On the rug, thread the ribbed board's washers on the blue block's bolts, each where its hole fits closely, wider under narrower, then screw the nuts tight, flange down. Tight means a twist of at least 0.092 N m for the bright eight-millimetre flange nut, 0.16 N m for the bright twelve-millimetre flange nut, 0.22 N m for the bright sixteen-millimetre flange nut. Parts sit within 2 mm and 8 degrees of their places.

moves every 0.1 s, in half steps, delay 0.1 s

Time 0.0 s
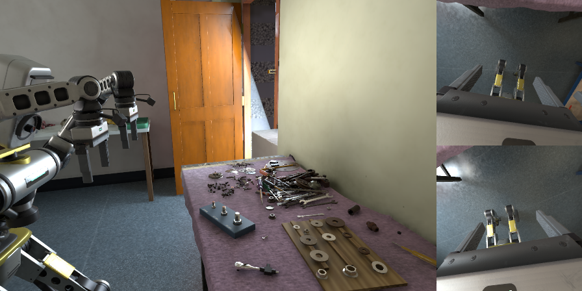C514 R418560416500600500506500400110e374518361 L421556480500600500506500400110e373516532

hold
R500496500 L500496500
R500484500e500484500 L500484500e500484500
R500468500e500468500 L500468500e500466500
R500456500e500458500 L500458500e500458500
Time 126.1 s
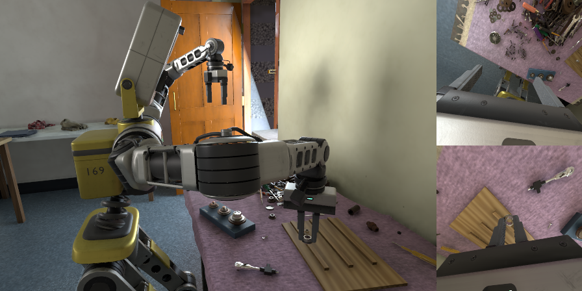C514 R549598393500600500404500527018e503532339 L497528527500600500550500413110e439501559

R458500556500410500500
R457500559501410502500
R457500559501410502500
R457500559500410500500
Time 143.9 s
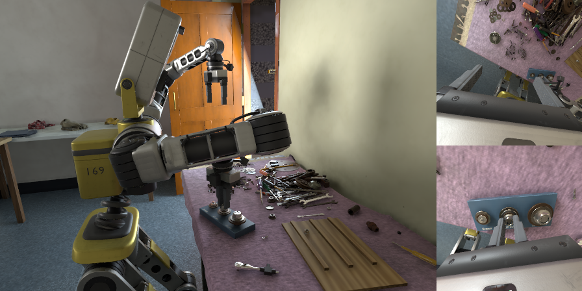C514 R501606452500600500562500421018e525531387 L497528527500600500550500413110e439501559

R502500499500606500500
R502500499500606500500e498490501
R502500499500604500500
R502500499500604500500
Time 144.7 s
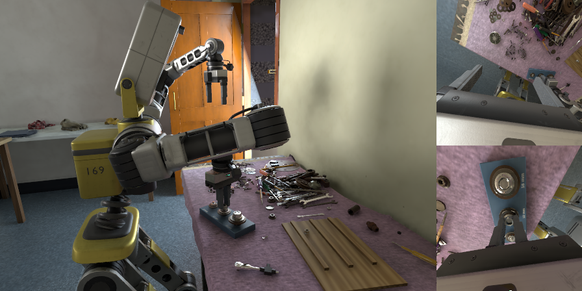C514 R501606452500600500419500441018e525528388 L497528527500600500550500413110e439501559

R502500499500606500500
R502500499500606500500e496486502
R502500499500606500500
R502500499500606500500
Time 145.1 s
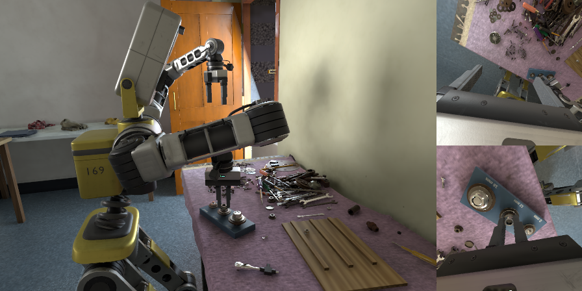C514 R501606452500600500402500518018e524526389 L497528527500600500550500413110e439501559

R500500500500606500500
R500500500500606500500
R500500500500606500500
R500500500500604500500e495482504
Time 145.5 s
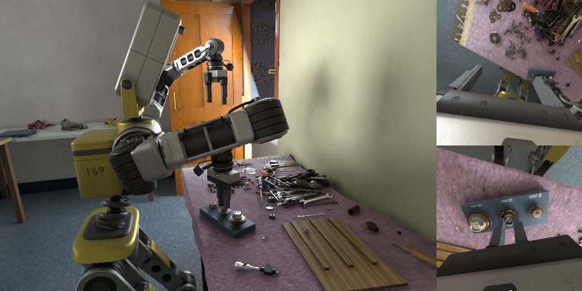C514 R501606452500600500437500577018e524525389 L497528527500600500550500413110e439501559

R500500500500604500500
R500500500500606500500
R500500500500606500500
R500500500500606500500
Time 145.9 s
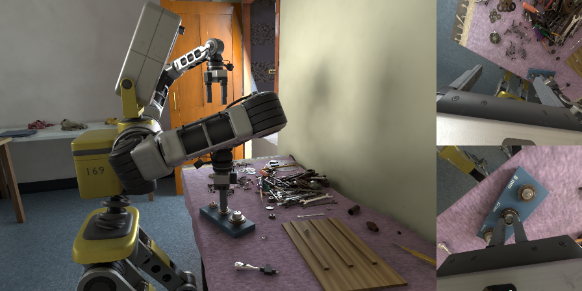C514 R501606452500600500522500598018e523522390 L497528527500600500550500413110e439501559

R500500500500606500500
R500500500500582500500e494484507
R500500500500538500500
hold
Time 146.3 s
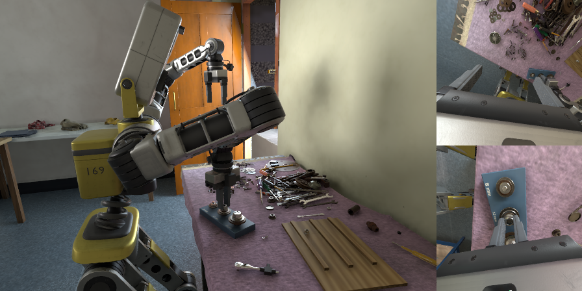C514 R501606452500600500577500564018e522519391 L497528527500600500550500413110e439501559

hold
R500500500500500500510
hold
hold
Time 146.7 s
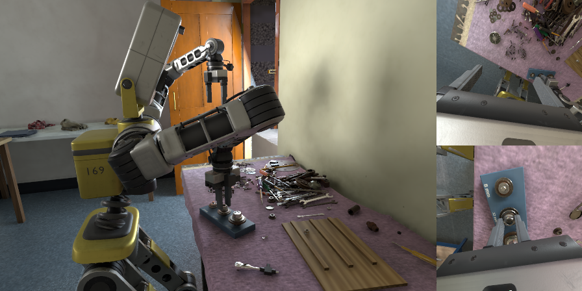C514 R501606452500600500578500563028e522519391 L497528527500600500550500413110e439501559

hold
R500500500500492500500
R500500500500456500500
R500500500500416500500
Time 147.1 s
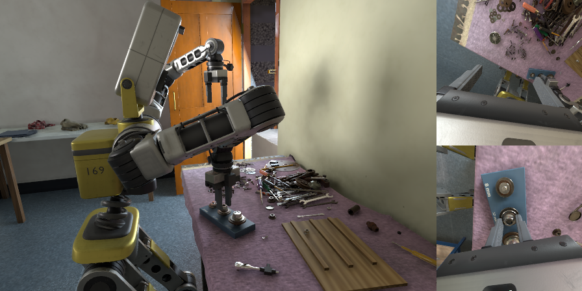C514 R501606452500600500573500568028e522519391 L497528527500600500550500413110e439501559

R500500500500398500500
R500500500500396500500
R500500500500394500500
R500500500500394500500e503508497
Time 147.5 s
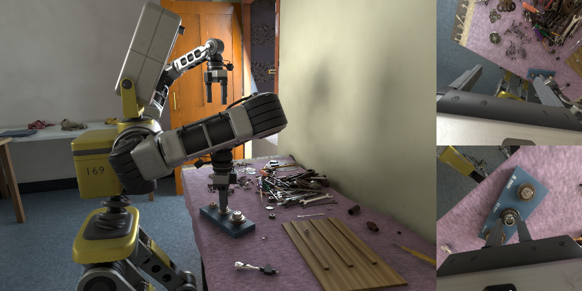C514 R501606452500600500506500600028e523522390 L497528527500600500550500413110e439501559

R500500500500394500500
R500500500500394500500
R502500499500394500500
R500500500500394500500e502508499
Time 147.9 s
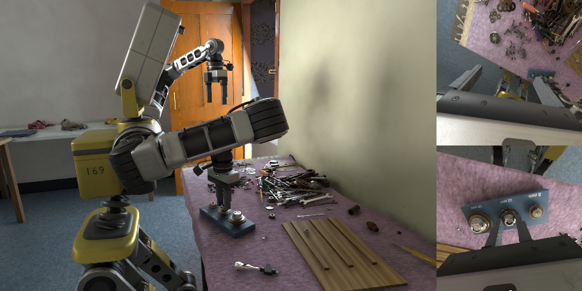C514 R501606452500600500432500573028e524525389 L497528527500600500550500413110e439501559

R500500500500394500500
R500500500500394500500
R500500500500396500500e502508499
R500500500500396500500
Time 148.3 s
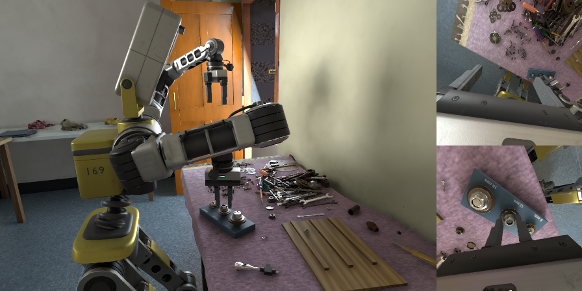C514 R501606452500600500400500502028e524527388 L497528527500600500550500413110e439501559

R500500500500394500500
R500500500500394500500e501504497
R500500500500394500500
R500500500500394500500
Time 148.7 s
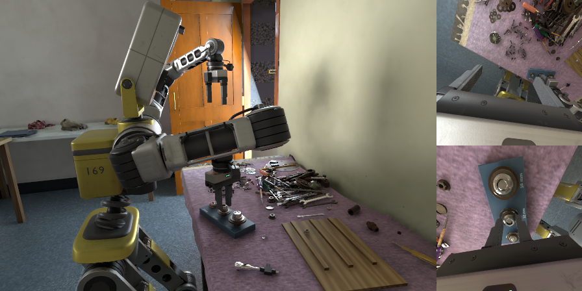C514 R501606452500600500429500429028e525528388 L497528527500600500550500413110e439501559

R500500500500394500500
R500500500500394500500e500504500
R500500500500394500500
R500500500498394501500
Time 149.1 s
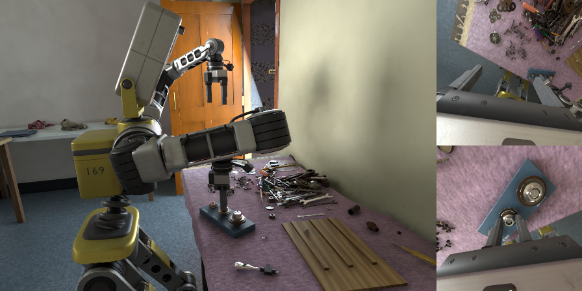C514 R501606452500600500503500400028e525530387 L497528527500600500550500413110e439501559

R500500500498396501500
R500500500500396500500e500502500
R500500500500394500500
R500500500500400500500
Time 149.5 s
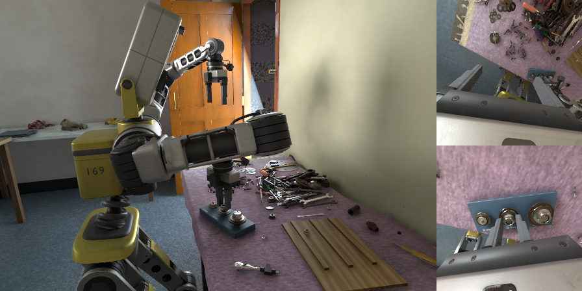C514 R501606452500600500574500432028e525531387 L497528527500600500550500413110e439501559

R500500500500438500500
hold
hold
R500500500500500500472
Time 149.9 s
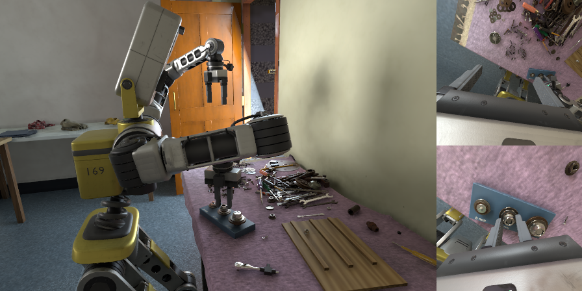C514 R501606452500600500593500464028e525532387 L497528527500600500550500413110e439501559

hold
hold
hold
R500500500500508500500
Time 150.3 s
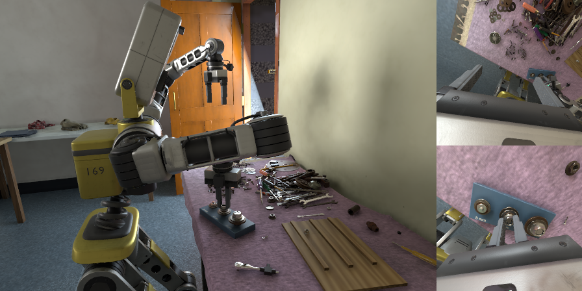C514 R501606452500600500593500464018e525532387 L497528527500600500550500413110e439501559

R500500500500546500500
R500500500500584500500e499492503
R500500500500602500500
R500500500500606500500
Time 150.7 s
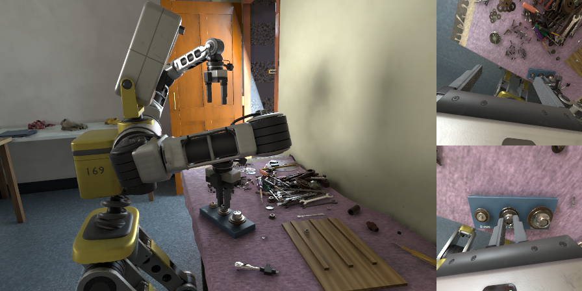C514 R501606452500600500570500428018e525532387 L497528527500600500550500413110e439501559

R502500499500606500500e498492501
R502500499500606500500
R502500499500606500500
R502500499500606500500
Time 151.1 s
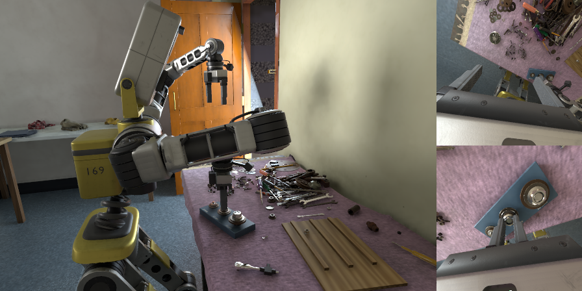C514 R501606452500600500496500400018e525530388 L497528528500600500550500413110e439501559

R502500499500606500500e498490501
R502500499500606500500
R502500499500604500500
R502500499500606500500
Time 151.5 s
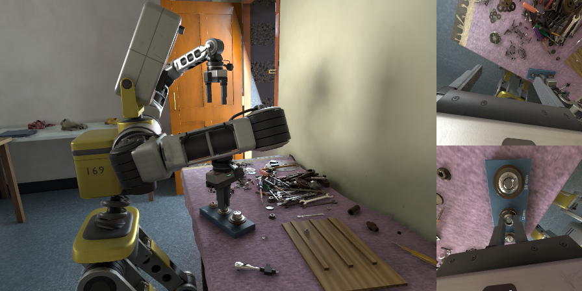C514 R501606452500600500432500426018e525529388 L497528527500600500550500413110e439501559

R502500499500606500500e497490503
R502500499500606500500
R502500499499606498500
R502500499499606498500e497488503
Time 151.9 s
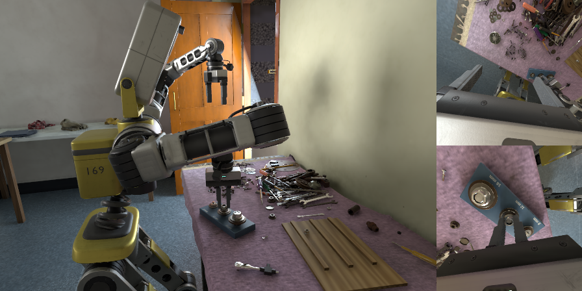C514 R501607452500600500400500508018e524527388 L497528527500600500550500413110e439501559

R500500500500606500500
R500500500500604500500
R500500500500604500500e496486506
R500500500500606500500
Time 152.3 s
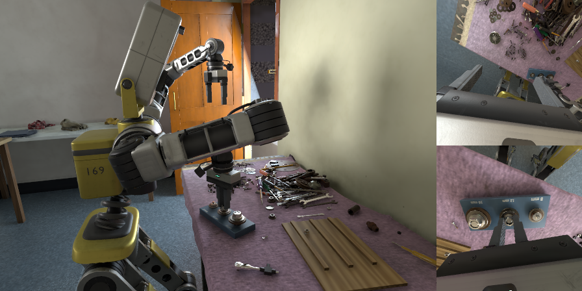C514 R501607452500600500436500577018e524526389 L497528527500600500550500413110e439501559

R500500500500606500500
R500500500500606500500
R500500500500606500500
R500500500500606500500e494484507
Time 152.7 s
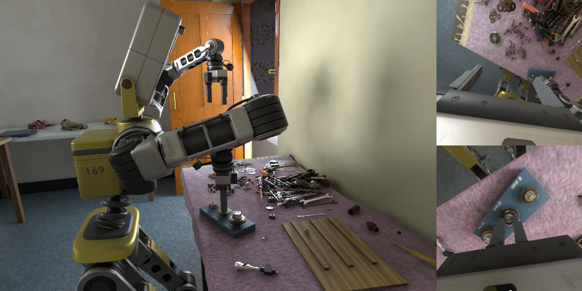C514 R501607452500600500511500599018e523523390 L497528527500600500550500413110e439501559

R500500500500606500500
R500500500500598500500
R500500500500560500500
R500500500500522500500
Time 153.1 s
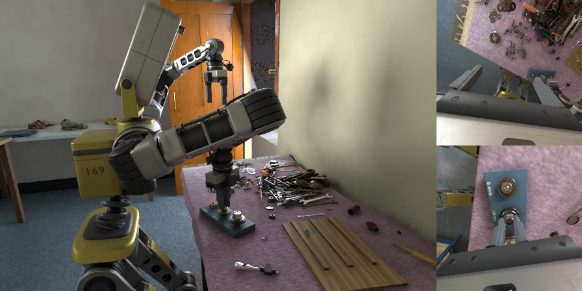C514 R501607452500600500575500566018e522520391 L497528527500600500550500413110e439501559

hold
hold
R500500500500498500510
hold
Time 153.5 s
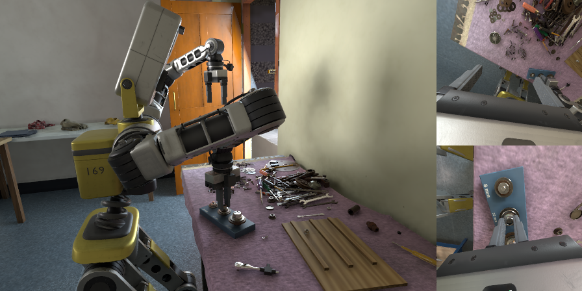C514 R501607452500600500578500563018e522520391 L497528527500600500550500413110e439501559

hold
hold
R500500500500494500500
R500500500500456500500
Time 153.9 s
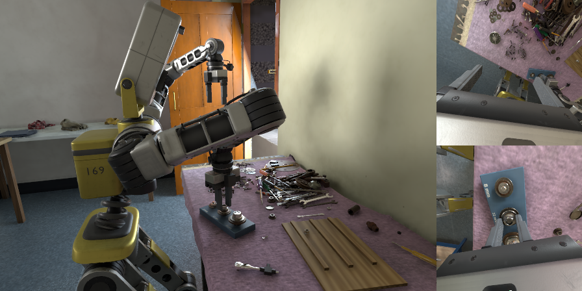C514 R501607452500600500577500564028e522520391 L497528527500600500550500413110e439501559

R500500500500416500500
R500500500500398500500e502508499
R500500500500394500500
R500500500500394500500
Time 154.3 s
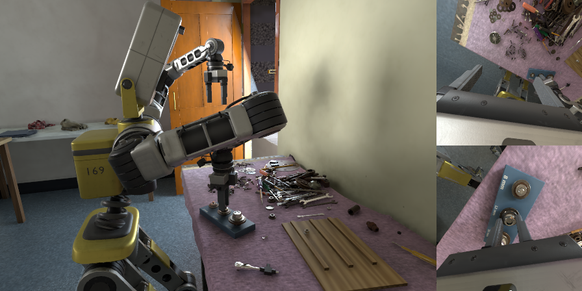C514 R501607452500600500525500597028e523522390 L497528527500600500550500413110e439501559

R500500500500394500500
R500500500500394500500
R502500499500394500500e501504497
R500500500500394500500
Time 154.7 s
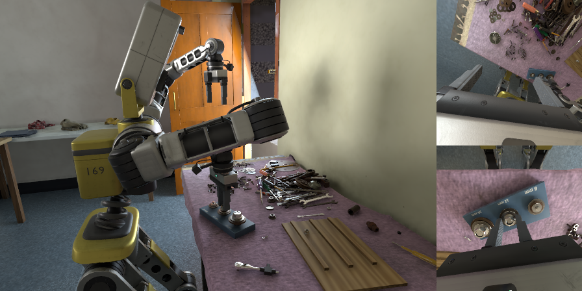C514 R501607452500600500448500585028e524525389 L497528527500600500550500413110e439501559

R500500500500394500500
R500500500500394500500
R500500500500396500500
R500500500500396500500e502506499
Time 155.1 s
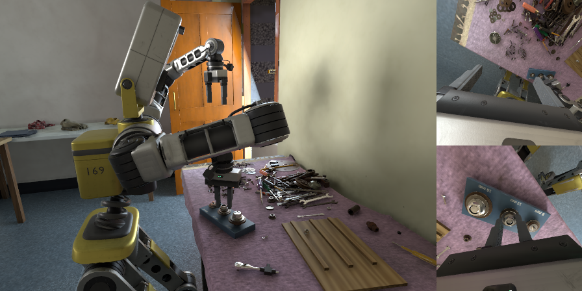C514 R501607452500600500402500521028e524527389 L497528527500600500550500413110e439501559

R500500500500394500500
R500500500500394500500
R500500500500394500500
R500500500500394500500e500504500
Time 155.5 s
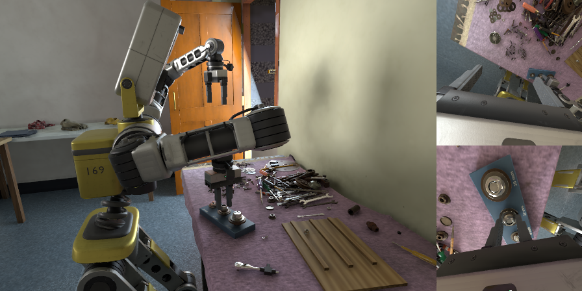C514 R501607452500600500412500453028e525528388 L497528527500600500550500413110e439501559

R500502500500394500500
R500500500500394500500
R500500500500394500500
R500500500500394500500e500502500
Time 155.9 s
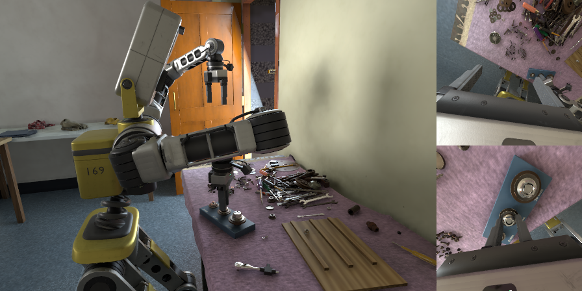C514 R501607452500600500483500401028e525530388 L497528527500600500550500413110e439501559

R500500500500396500500
R500500500500396500500
R500500500498394501500
R500500500498394501500e501502502
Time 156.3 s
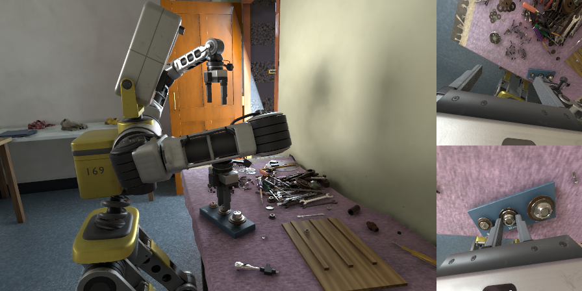C514 R501607452500600500559500419028e525531387 L497528527500600500550500413110e439501559

R500500500500402500500
R500500500500438500500
hold
hold
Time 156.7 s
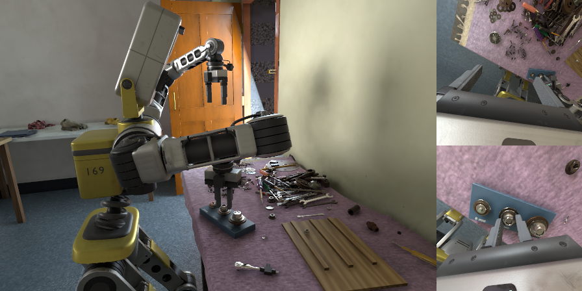C514 R501607452500600500593500464028e525532387 L497528527500600500550500413110e439501559

R500500500500500500472
hold
hold
hold
R500500500500508500500
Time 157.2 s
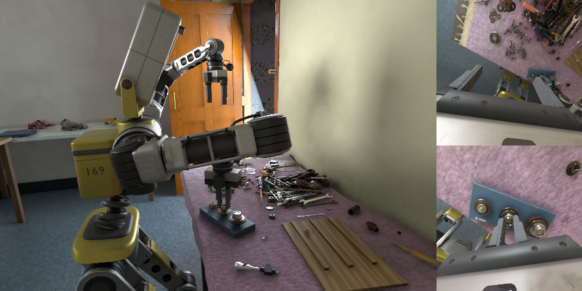C514 R501607452500600500594500465018e525532387 L497528527500600500550500413110e439501559

R500500500500546500500
R500500500500584500500
R500500500500602500500e498488501
R500500500500606500500
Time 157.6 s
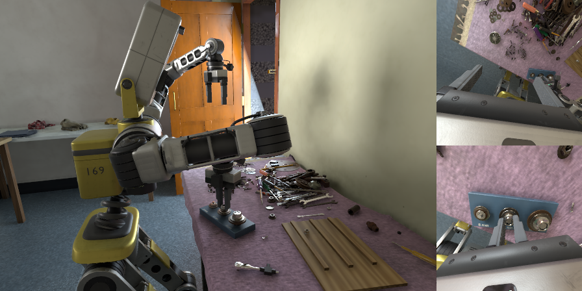C514 R501607452500600500577500436018e525532387 L497528527500600500550500413110e439501559

R500500500500606500500
R502500499500604500500
R502500499500604500500
R502500499499606498500e499490503
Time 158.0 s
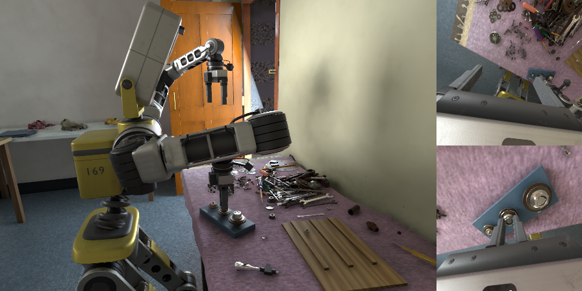C514 R501607452500600500517500401018e525531388 L497528527500600500550500413110e439501559

R502500499499606498500
R502500499500606500500
R502500499500606500500e497490503
R502500499500606500500
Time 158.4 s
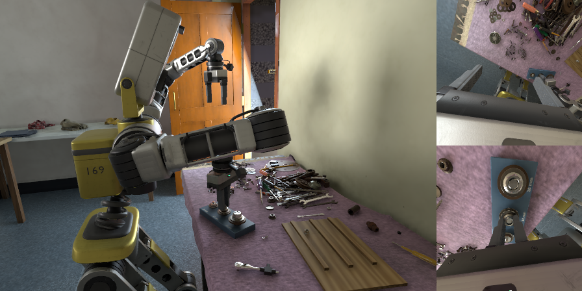C514 R501607452500600500433500426018e525529388 L497528527500600500550500413110e439501559

R502500499500604500500
R502500499500604500500
R500500500500606500500
R500500500500606500500e496486506
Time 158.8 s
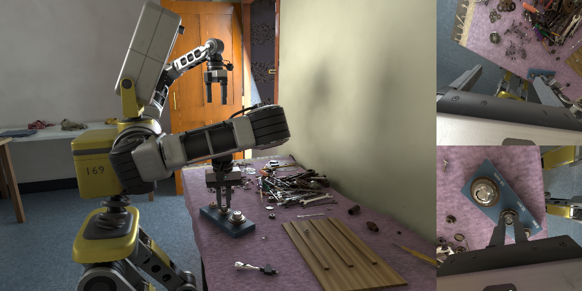C514 R501607452500600500400500496018e525528388 L497528527500600500550500413110e439501559

R500500500500606500500
R500500500500606500500
R500500500500604500500
R500500500498604501500e496488506
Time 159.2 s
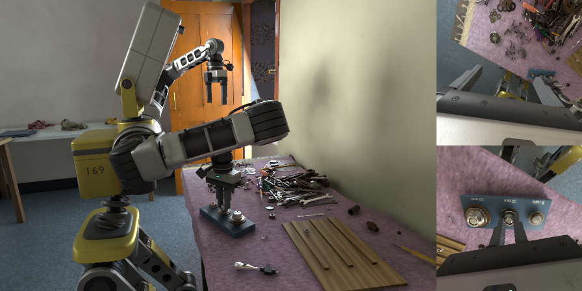C514 R501607452500600500428500570018e524526389 L497528527500600500550500413110e439501559

R500500500500606500500
R500500500500606500500
R500500500500606500500
R500500500500606500500
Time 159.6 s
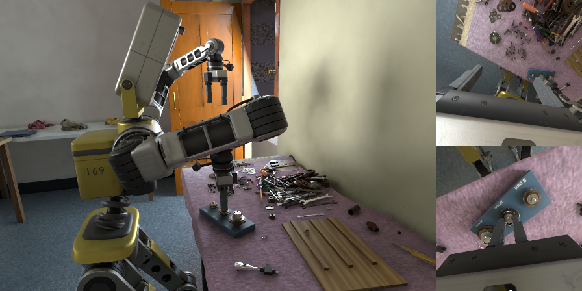C514 R501607452500600500490500600018e523523390 L497528527500600500550500413110e439501559

R500500500500606500500e496484506
R500500500500598500500
R500500500500560500500
R500500500500520500500
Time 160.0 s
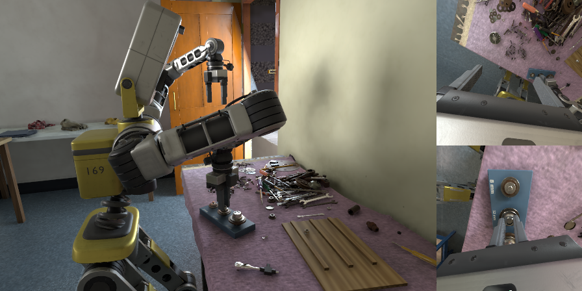C514 R501607452500600500571500571018e522521391 L497528527500600500550500413110e439501559

hold
R500500500500500500500
R500500500500500500510
hold
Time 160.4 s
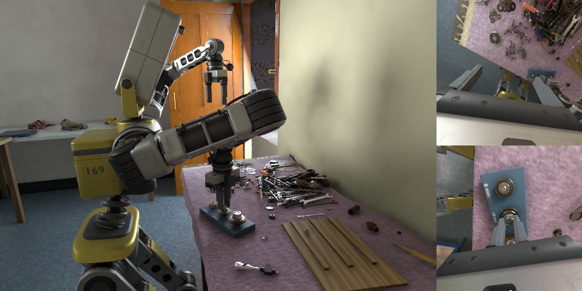C514 R501607452500600500577500564018e522521391 L497528527500600500550500413110e439501559

hold
hold
R500500500500492500500
R500500500500456500500
R500500500500416500500
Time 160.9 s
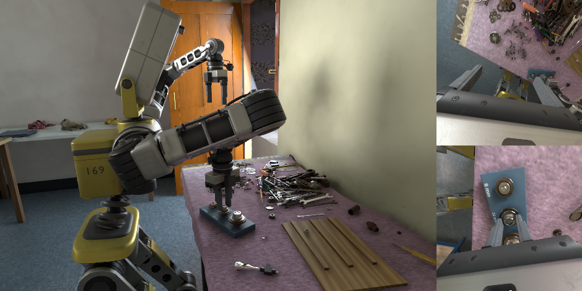C514 R501607452500600500576500565028e522521391 L497528527500600500550500413110e439501559

R500500500500398500500
R500500500500394500500e502510499
R500500500500394500500
R500500500500394500500
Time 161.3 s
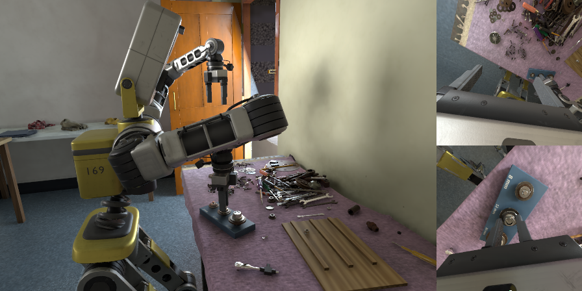C514 R501607452500600500514500599028e523523390 L497528527500600500550500413110e439501559

R500500500500394500500
R500500500500394500500e501504497
R500500500500396500500
R500500500500396500500
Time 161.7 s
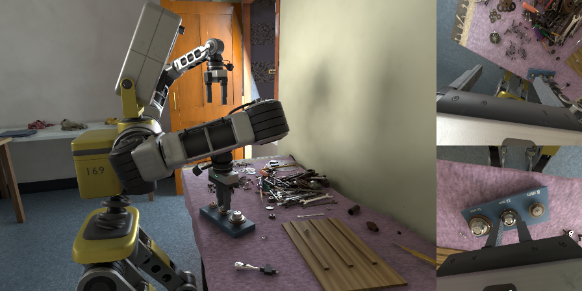C514 R501607452500600500438500579028e524525389 L497528527500600500550500413110e439501559

R502500499500394500500
R502500499500394500500
R500500500500394500500e501502497
R500500500500394500500
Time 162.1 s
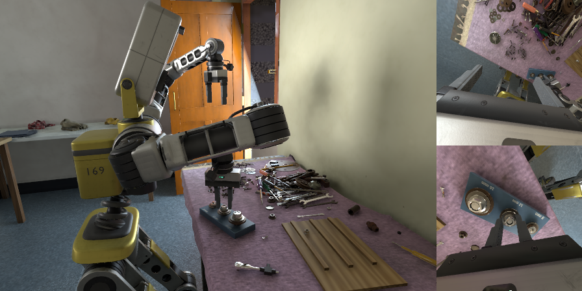C514 R501607452500600500401500510028e524528388 L497528527500600500550500413110e439501559

R498500501500394500500
R500500500500394500500
R500500500500394500500
R500500500500394500500e500502500
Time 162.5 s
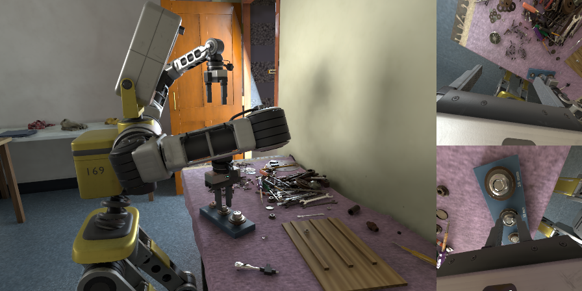C514 R501607452500600500424500435028e525529388 L497528527500600500550500413110e439501559

R500500500500394500500
R500500500500394500500
R500500500500396500500
R500500500500396500500e500500500
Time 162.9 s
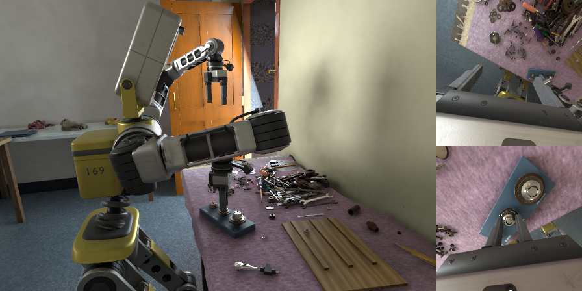C514 R501607452500600500494500400028e525531388 L497528527500600500550500413110e439501559

R500500500500394500500
R500500500500394500500
R500500500500394500500
R500500500500402500500
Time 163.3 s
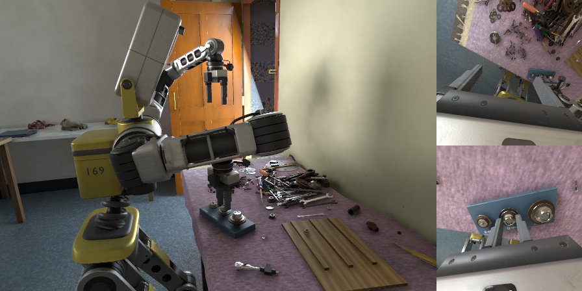C514 R501607452500600500560500420028e525532387 L497528527500600500550500413110e439501559

R500500500500440500500
R500500500500478500500
hold
R500500500500500500472
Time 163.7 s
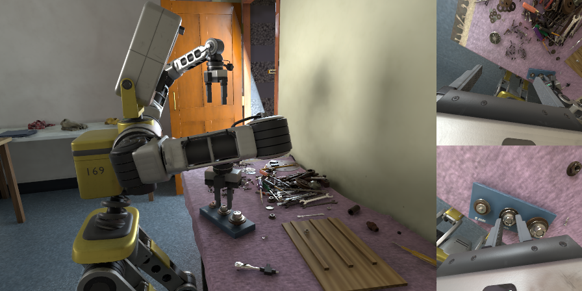C514 R501607452500600500594500466028e525533387 L497528527500600500550500413110e439501559

hold
hold
hold
R500500500500508500500
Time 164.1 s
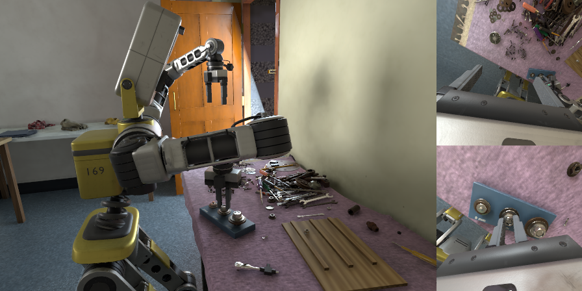C514 R501607452500600500594500466018e525533387 L497528527500600500550500413110e439501559

R500500500500546500500e498490505
R500500500500586500500
R500500500500604500500
R502500499500608500500
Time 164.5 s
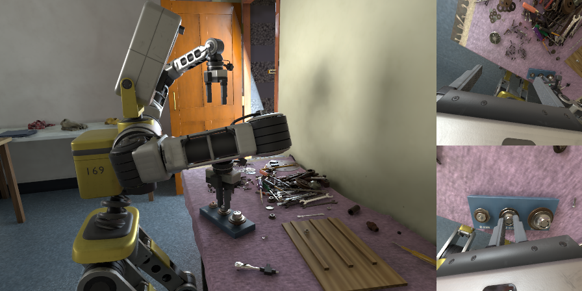C514 R501607452500600500577500436018e525532387 L497528527500600500550500413110e439501559

R502500499500608500500e498490501
R502500499500608500500
R502500499500608500500
R502500499500608500500
